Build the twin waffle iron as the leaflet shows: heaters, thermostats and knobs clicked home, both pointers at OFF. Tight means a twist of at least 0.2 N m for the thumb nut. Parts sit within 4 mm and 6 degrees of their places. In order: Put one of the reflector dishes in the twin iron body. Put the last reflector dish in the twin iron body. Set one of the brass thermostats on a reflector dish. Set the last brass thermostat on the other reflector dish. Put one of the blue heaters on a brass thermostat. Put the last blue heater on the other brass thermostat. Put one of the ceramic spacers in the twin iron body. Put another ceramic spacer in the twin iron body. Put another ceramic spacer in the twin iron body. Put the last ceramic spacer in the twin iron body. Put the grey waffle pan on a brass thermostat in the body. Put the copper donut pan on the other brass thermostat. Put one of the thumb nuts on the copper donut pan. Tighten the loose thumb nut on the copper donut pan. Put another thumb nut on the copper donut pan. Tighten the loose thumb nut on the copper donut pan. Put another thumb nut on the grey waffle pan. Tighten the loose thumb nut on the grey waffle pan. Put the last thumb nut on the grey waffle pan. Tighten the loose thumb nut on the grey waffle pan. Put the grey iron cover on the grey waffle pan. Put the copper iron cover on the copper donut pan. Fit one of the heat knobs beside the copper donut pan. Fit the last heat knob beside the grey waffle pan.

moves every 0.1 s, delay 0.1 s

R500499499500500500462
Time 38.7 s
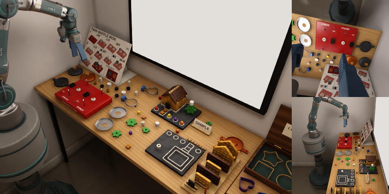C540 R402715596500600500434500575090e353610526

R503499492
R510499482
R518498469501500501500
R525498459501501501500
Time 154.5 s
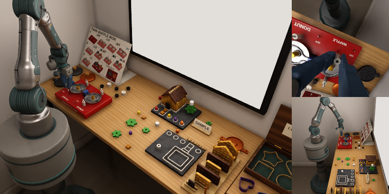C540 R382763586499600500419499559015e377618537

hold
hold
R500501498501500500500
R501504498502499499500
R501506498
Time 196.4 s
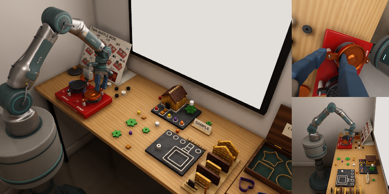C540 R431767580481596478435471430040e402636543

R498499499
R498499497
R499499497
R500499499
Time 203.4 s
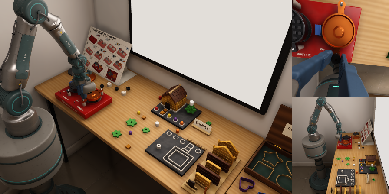C540 R413763556500600500561500421024e385615523

hold
hold
R500499499
hold
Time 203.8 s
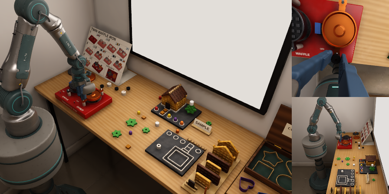C540 R413763557500600500562500421024e385615522

hold
R500499499
R500500500
hold
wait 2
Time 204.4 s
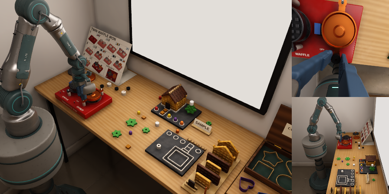C540 R413764557500600500562500421024e385615523

R500501499
R500504500500501500500
R500506500
R499506500
R499505499
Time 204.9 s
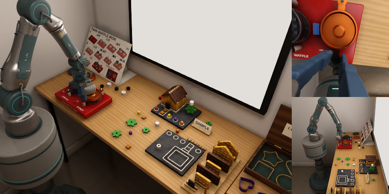C540 R414766557500600500561500421024e387616524

R499506499
hold
hold
hold
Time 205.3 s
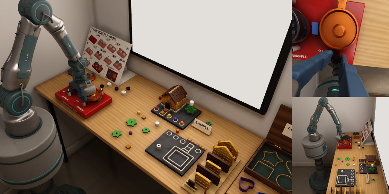C540 R413767557500600500561499421023e387617525

R497500498501525500500
R494500497501550500500
R493499497500563500500
R492499499500564500500
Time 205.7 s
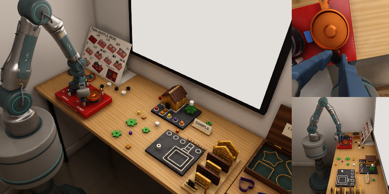C540 R412767556500600500512500401023e387617525

R492499500500564500500
R492499502500564500500
R493499503500564499500
R493499505500564499500
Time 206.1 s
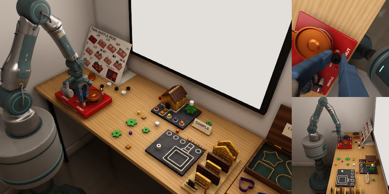C540 R409767557500600500430500429023e385617526

R495500506500564499500
R496500507500564499500
R498499507500564499500
R499499507500564499500
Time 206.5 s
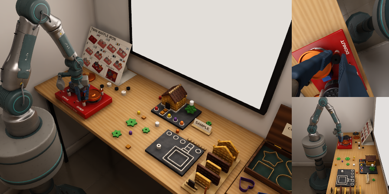C540 R408767559500600499401500510024e385617527

R501499507500564499500
R502500507500560499510
R500499506500539499509
R498499505500516499500
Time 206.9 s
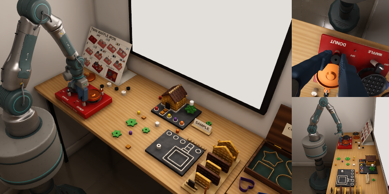C540 R409767562499600500436500577034e385618528

hold
R499499499500495499500
R498499496500475500500
R496499493500452500500
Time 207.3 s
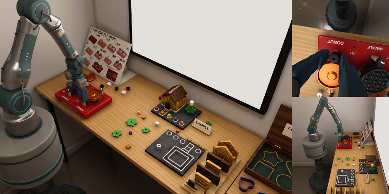C540 R408767563500600500429500570033e384618529

R496499491501439501500
R497499490501436501500
R499499490500436500500
R501499491500435500500
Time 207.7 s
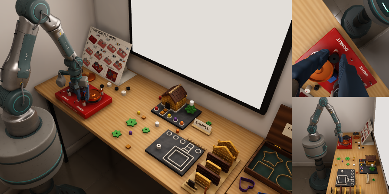C540 R407767559500600500400500491033e384617527

R503499492500436500500
R505499492500436500500
R506499493500436500500
R507499494500436500500
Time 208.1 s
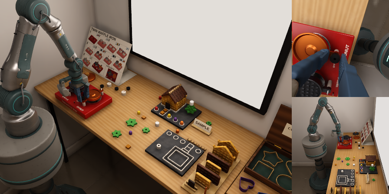C540 R409767556500600500445500417033e385616525

R508499496500436501500
R508499498500436500500
R508499501500436500500
R507499502501440500478
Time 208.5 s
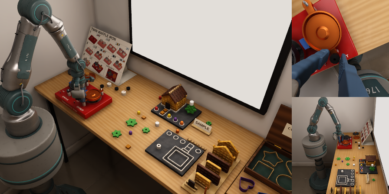C540 R412767556500600500530500405033e387617525

R504500503500460500500
R500500502
hold
R498500499500505500500
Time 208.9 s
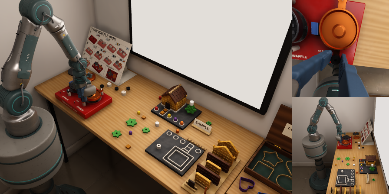C540 R414768557500600500561500421024e388617526

R496500498500525500500
R493500497500548500500
R492500497500561500500
R491500499500564500500
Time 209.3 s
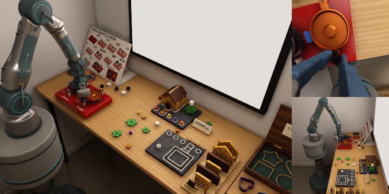C540 R412768556500600500512500401024e387617525

R491500501500565500500
R491500503500565500500
R492500504500565500500
R493500506500565500500
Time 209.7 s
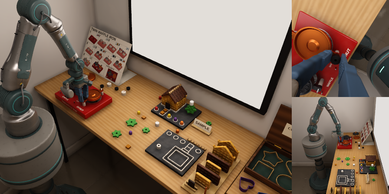C540 R410768557500600500430500428024e386617526

R494500507500565500500
R496500508500565500500
R498500508500564499500
R500500509500564499500
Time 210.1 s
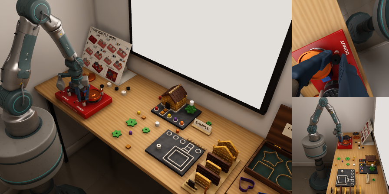C540 R408768559500600499400500509024e385617527

R502500508501565499500
R503500508501561499500
R502500505500540499500
R501499503500517499500
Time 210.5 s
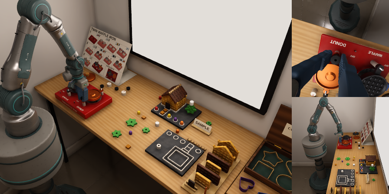C540 R409768561499600500435500576024e385618528

hold
hold
R499499502500500499510
R498498503500500499508
hold
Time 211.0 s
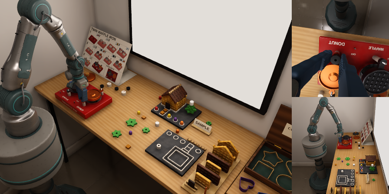C540 R409768561499600500437500578024e385618528

R497498503500496499500
R496498500501476499500
R494498498501453500500
R494498494500439500500
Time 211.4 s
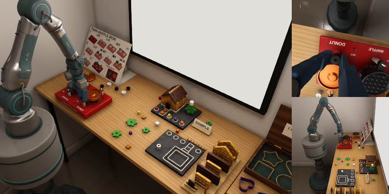C540 R409768562500600500423500563033e385617528

R496499491500436500500
R499499490500436500500
R501499490500436501500
R503499491500436500500
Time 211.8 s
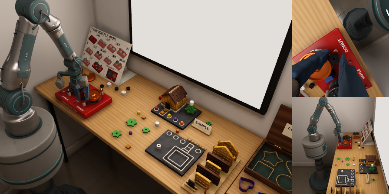C540 R407768559500600500402500480032e384617527

R505499491500436500500
R506499493500436500500
R507499494500436501500
R508499497500436500500
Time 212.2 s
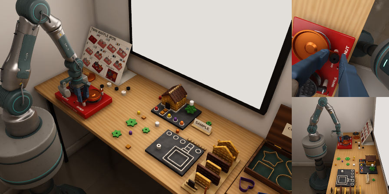C540 R409768556500600500454500411032e386616525

R509499498500436500500
R508499501500435500500
R507499502501440500478
R504499503501461500500
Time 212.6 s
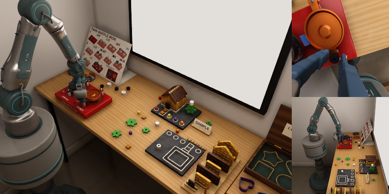C540 R413768556500600500541500409032e388617525

R500500502500484500500
hold
R498500499500504500500
R496500497500525500500
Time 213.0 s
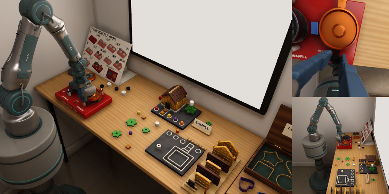C540 R414768557500600500561500421025e388617526

R494500496500548500500
R492500497500562500500
R491500498500564500500
R491500500500564500500
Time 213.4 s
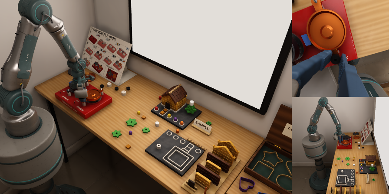C540 R412768556500600500500500400025e387617525

R492499502500564500500
R493499503500564500500
R494499505500564500500
R495499506500564500500
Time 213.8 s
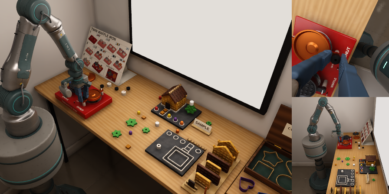C540 R409768557501600500422500437025e385617526

R496499507500564500500
R498499507500564500500
R500499507500564499500
R502499507500564499500
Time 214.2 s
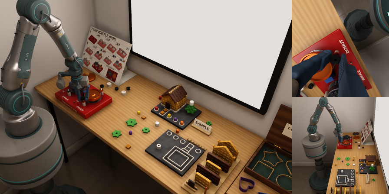C540 R408768560500600499402500521025e385617528

R503499506500560499510
R501498505500539499508
R499498504500516499500
R498498502
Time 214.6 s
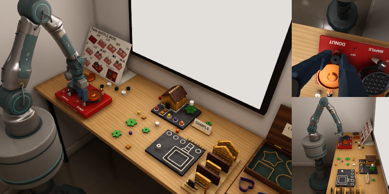C540 R409768562499600499437500578034e385618529

R498498499500496499500
R498499496501475500500
R496499493501452500500
R496499491501438500500
